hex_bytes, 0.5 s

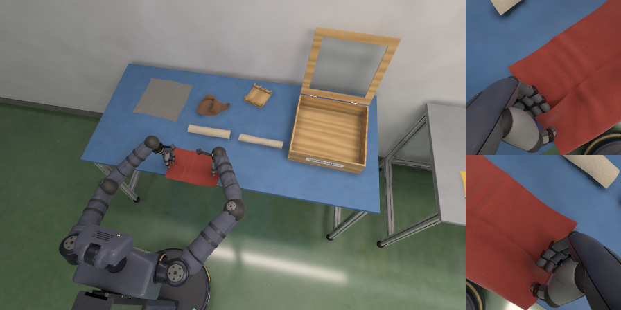R -157 1456 666, -22 86 -46, 11 49 86, 24, tips 15 27 125, 21 66 125, 4 66 125, -13 67 122, -28 69 109. L -406 1455 718, 2 86 -51, -24 -50 -83, 24, tips 15 -27 124, 21 -66 125, 4 -67 125, -12 -67 122, -27 -68 110. Base. Camera 2341, -3 88 47, 100 4 0

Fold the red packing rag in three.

82C83E5FC7297F27E9C028008008008008008008008008008008008008008008008417BE5FF8CE7F681ABEA800800800800800800800800800800800800800800800800800800
